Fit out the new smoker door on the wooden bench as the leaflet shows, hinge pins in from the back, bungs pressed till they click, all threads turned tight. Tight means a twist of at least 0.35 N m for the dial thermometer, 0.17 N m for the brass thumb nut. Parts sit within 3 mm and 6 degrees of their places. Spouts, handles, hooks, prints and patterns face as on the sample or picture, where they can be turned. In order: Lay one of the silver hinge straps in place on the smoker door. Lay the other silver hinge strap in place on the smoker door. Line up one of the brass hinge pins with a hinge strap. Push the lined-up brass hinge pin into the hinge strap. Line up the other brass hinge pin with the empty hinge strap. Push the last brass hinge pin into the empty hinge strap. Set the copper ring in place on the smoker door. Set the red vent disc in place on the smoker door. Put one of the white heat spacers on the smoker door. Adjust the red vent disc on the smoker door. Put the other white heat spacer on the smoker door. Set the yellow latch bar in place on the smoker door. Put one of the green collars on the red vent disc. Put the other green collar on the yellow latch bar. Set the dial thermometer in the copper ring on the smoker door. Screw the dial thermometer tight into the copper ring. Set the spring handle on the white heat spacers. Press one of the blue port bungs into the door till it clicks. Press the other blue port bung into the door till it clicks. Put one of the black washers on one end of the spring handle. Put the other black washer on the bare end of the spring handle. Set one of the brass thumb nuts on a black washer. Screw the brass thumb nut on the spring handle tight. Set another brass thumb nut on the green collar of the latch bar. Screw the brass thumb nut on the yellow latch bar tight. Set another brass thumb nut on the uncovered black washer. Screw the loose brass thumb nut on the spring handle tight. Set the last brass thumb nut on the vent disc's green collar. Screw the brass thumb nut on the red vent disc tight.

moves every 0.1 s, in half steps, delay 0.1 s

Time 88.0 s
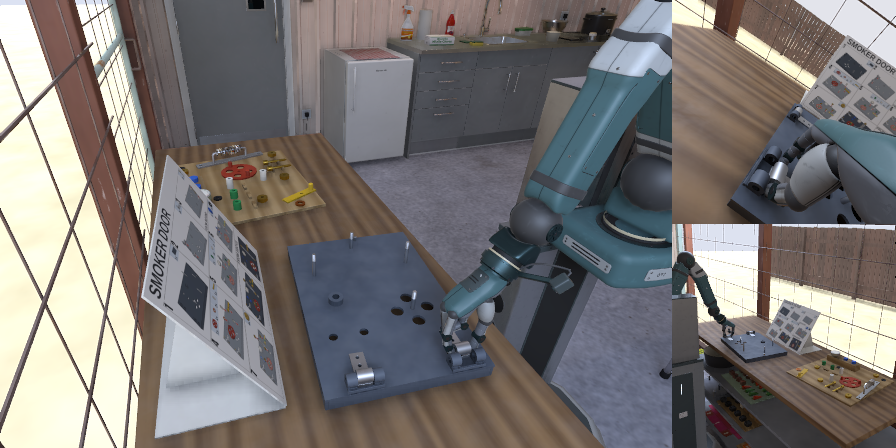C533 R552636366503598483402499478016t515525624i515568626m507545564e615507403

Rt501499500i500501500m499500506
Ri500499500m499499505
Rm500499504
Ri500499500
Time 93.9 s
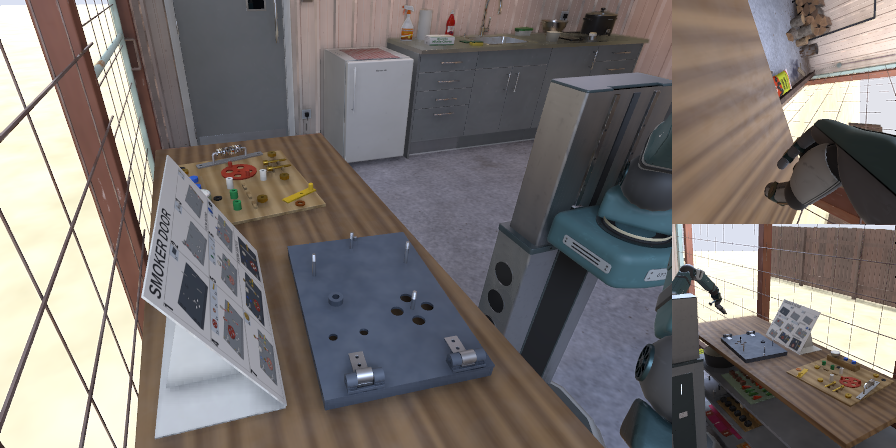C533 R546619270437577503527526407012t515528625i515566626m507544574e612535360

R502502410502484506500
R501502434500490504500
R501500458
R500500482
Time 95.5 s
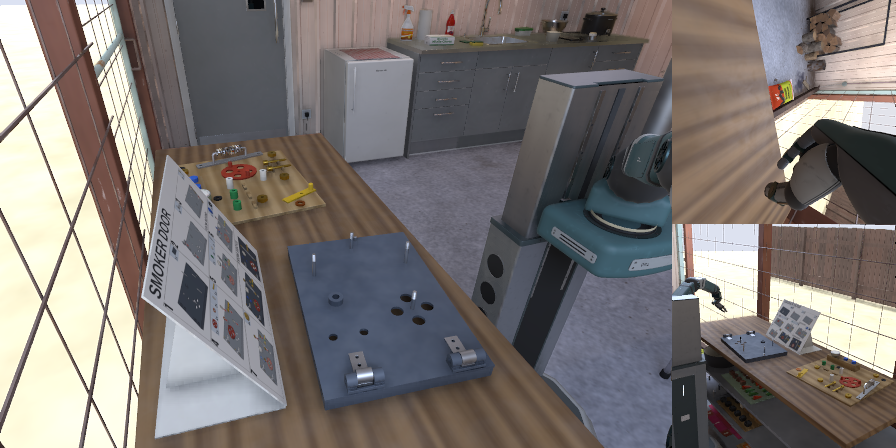C533 R543620260433575497535528411012t515528625i515566626m507544574e608549359

B468500499
B465500499
B461500500
B458500500
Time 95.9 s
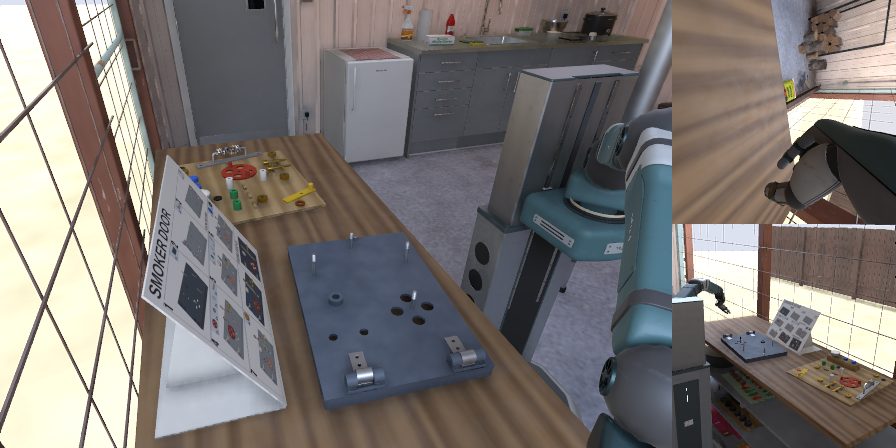C533 R537620277433575498535528411012t515528625i515566626m507544574e602549377

B455500500
B452500499
B449500499
B446500499
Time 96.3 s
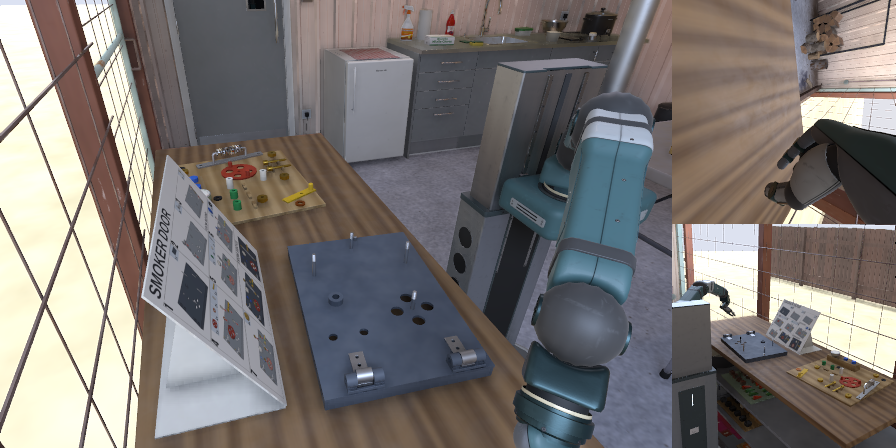C533 R531620294433575498535528411012t515528625i515566626m507544574e597549392

B443500499
B441500499
B439500499
B437500499
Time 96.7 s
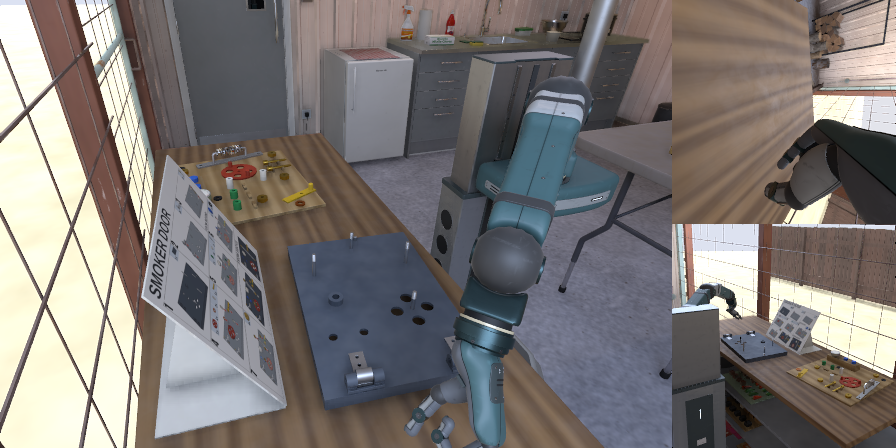C533 R523620319433575498535528411012t515528625i515566626m507544574e589549415

B435500499
B432500499
B431500499
B430500499
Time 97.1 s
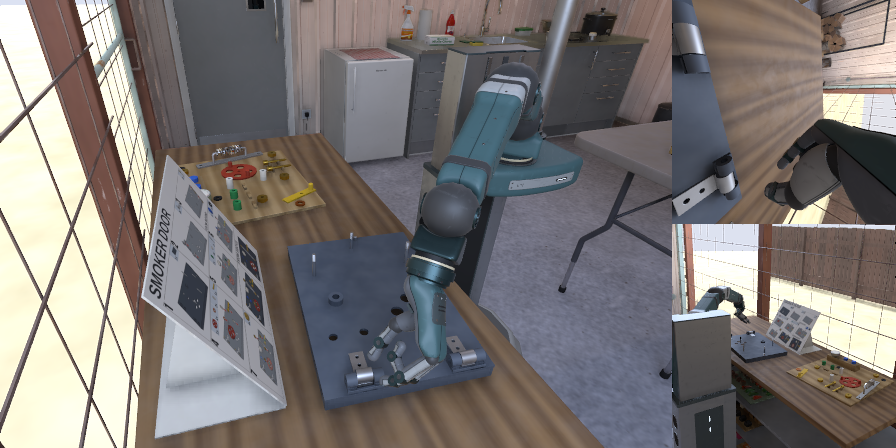C533 R512620351433575498534528410012t515528625i515566626m507544574e578549451

B429500499
B427500499
B426500499
B426500499
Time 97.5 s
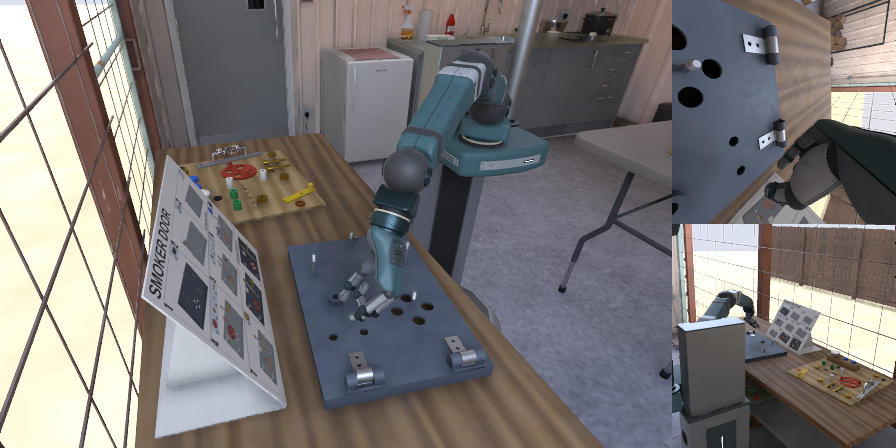C533 R504620378433575498534528410012t515528625i515566626m507544574e571549474

B426500499
B426500499
B425500499
B425500499
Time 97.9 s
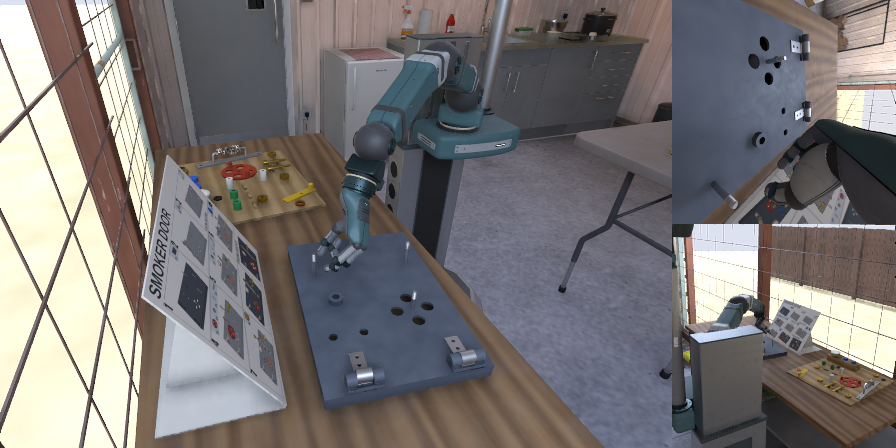C533 R492620414433575498534528410012t515528625i515566626m507544574e558549513

B426500499
B427500499
B427500499
B428500499
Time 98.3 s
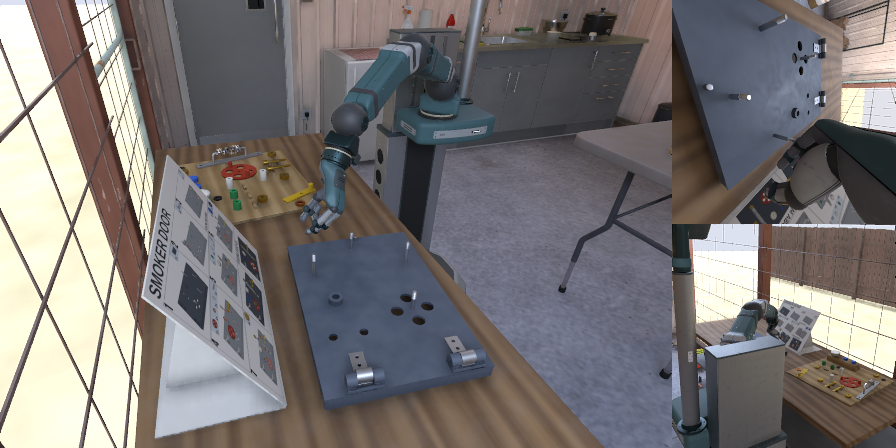C533 R483620442433575498534528410012t515528625i515566626m507544574e551549537

B429500499
B431500499
B433500499
B434500499
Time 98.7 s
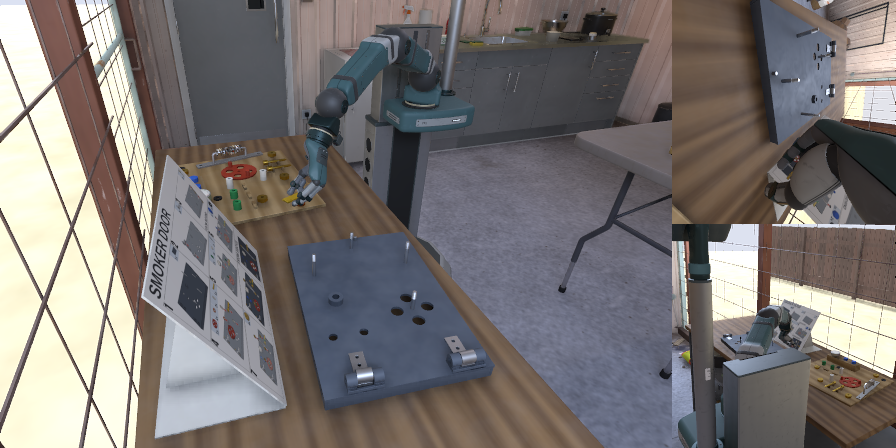C533 R473620475433575499533528410012t515528625i515566626m507544574e539549574

B436500499
B438500499
B441500499
B443501499
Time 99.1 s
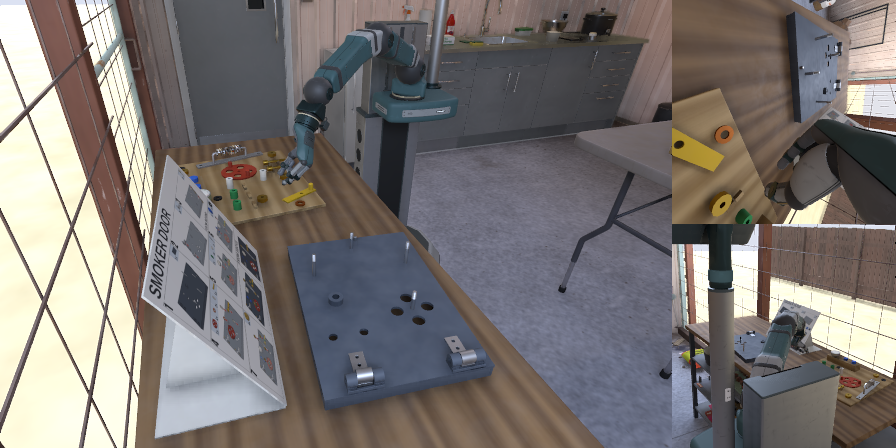C533 R464620502433575499533528410012t515528625i515566626m507544574e531549601

B445501499
B448500501
B451500502
B454500500
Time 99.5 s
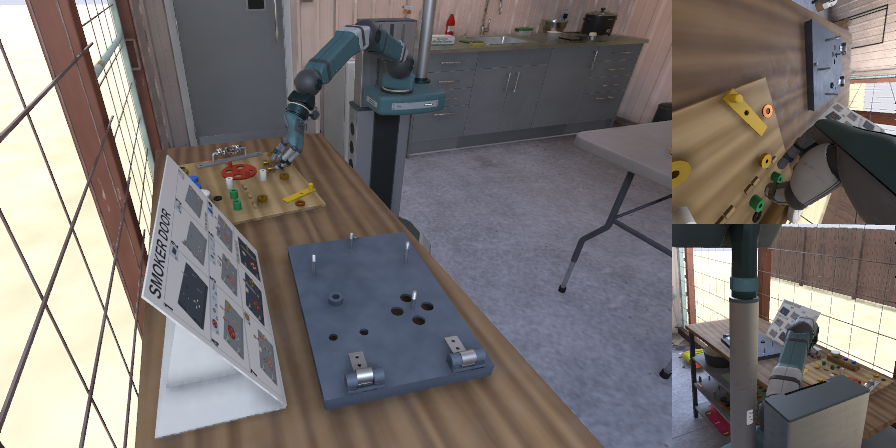C533 R458620522433575499533528410012t515528625i515566626m507544574e526549618

B457500499
B461500499
B464500499
B467500499
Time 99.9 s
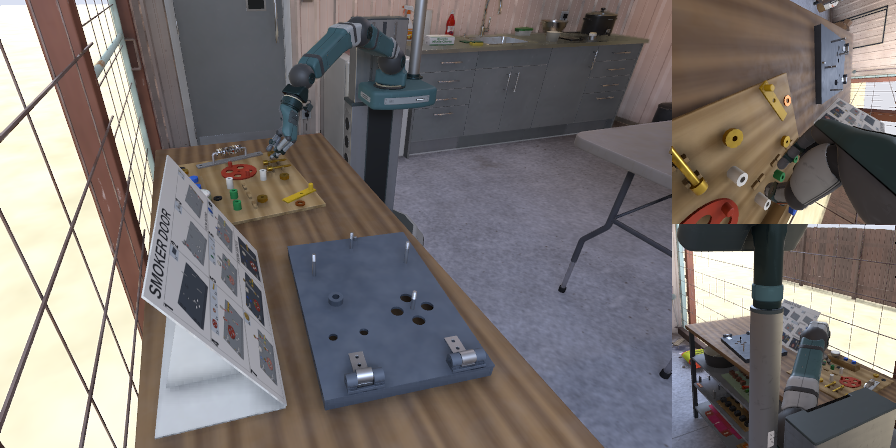C533 R452620542433575499533528410012t515528625i515566626m507544574e519549640

B471500500
B475500500
B478500500
B482500500
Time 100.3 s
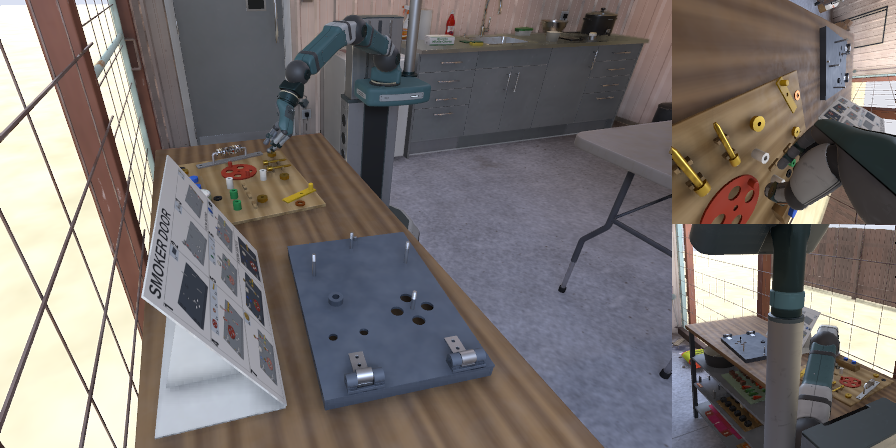C533 R449620552433575499533528410012t515528625i515566626m507544574e517549649

B486500500
B489500499
B493500499
hold
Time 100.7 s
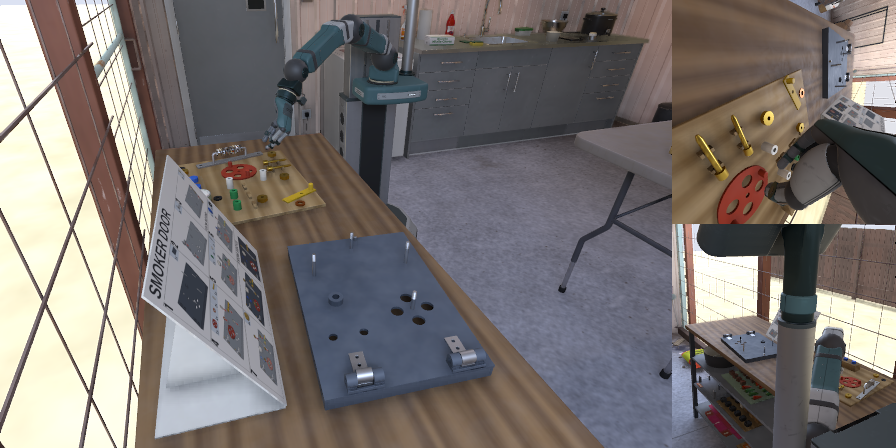C533 R447620558433575499533528410012t515528625i515566626m507544574e515549656

hold
hold
hold
hold
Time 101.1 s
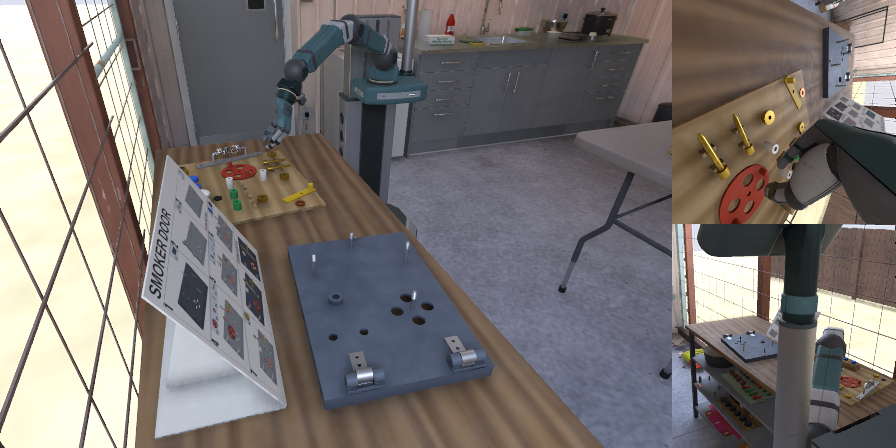C533 R447620558433575499533528410012t515528625i515566626m507544574e514549656

hold
R502514496502498500500
R504532492502496502500
R508556486504494502500
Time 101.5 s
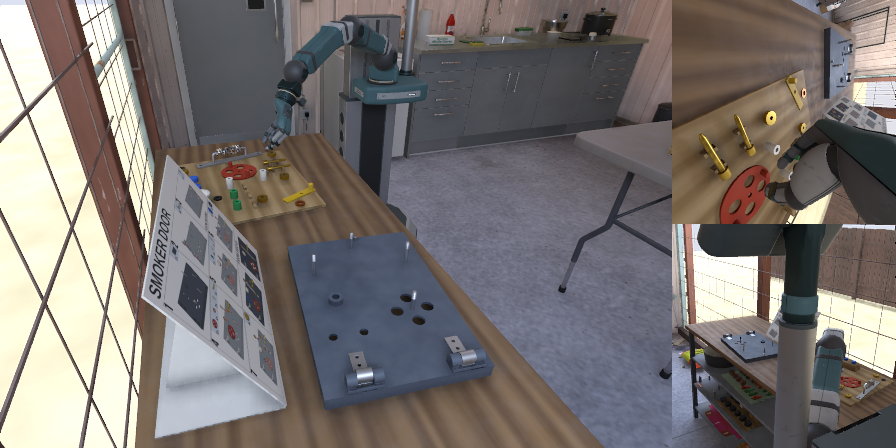C533 R447623558433574499534529411012t515528625i515566626m507544574e514551655

R510570484506492502500
R508570488504492502500
R504556494502496502500
R502536498
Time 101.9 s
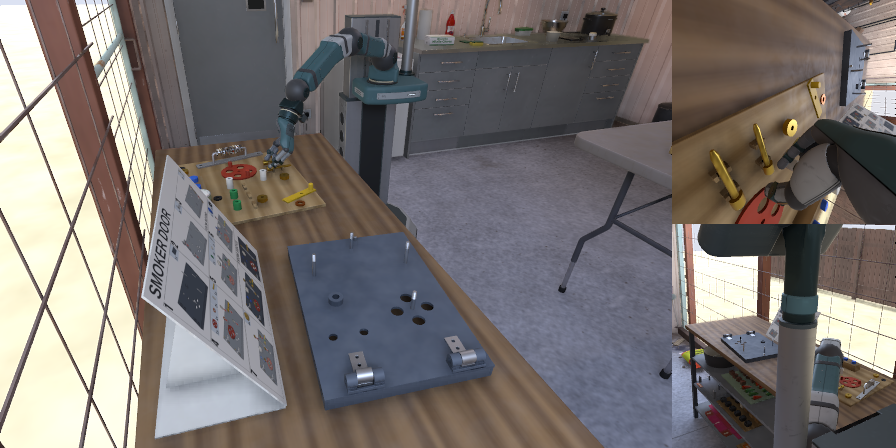C533 R448637555432573498538533413012t515528625i515566626m507544574e513561652

R502524498
hold
hold
R500506502t500506500i500496501
hold
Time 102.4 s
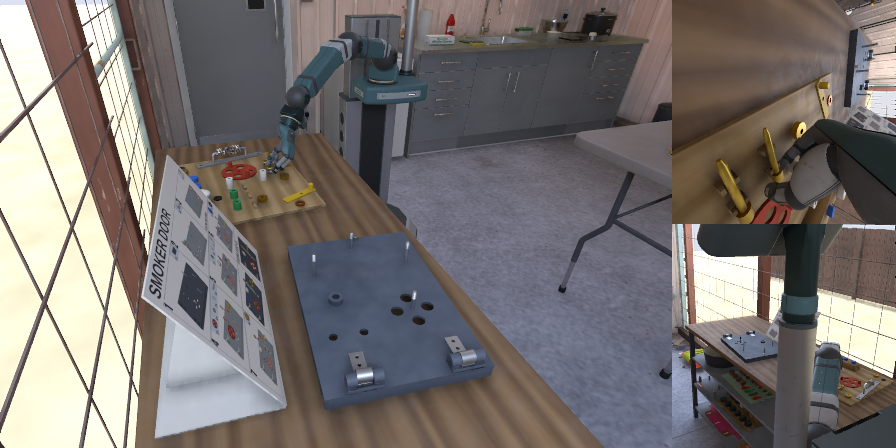C533 R448640555432573498538532413011t515528625i515564625m507544574e513562652

Rt500506500i501495500
Ri501492500
Rt501504499i501494499
Rt501511496i502489496m500500498
